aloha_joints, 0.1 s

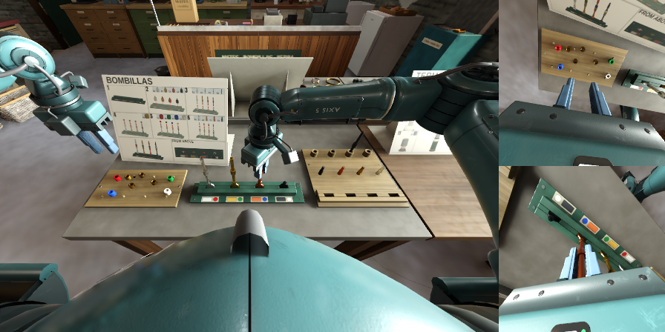R joints 94 21 -99 104 -89 82 31, 405 -32 110, 1 0 -100, -78 62 -1, 15. L joints 107 73 -101 105 -84 95 -148, 421 377 190, 0 1 -100, 0 -100 -1, 30. Torso joints 368. Base. Head 0 50. Camera 106 0 492, 64 0 -77, 0 -100 0
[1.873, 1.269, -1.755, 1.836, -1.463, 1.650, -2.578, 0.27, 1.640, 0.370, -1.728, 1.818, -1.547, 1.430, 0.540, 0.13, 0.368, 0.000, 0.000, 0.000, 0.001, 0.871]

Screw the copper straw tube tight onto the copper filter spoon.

[1.873, 1.269, -1.755, 1.837, -1.463, 1.650, -2.578, 0.27, 1.639, 0.370, -1.727, 1.818, -1.542, 1.432, 0.576, 0.07, 0.368, 0.000, 0.000, 0.000, 0.001, 0.871]
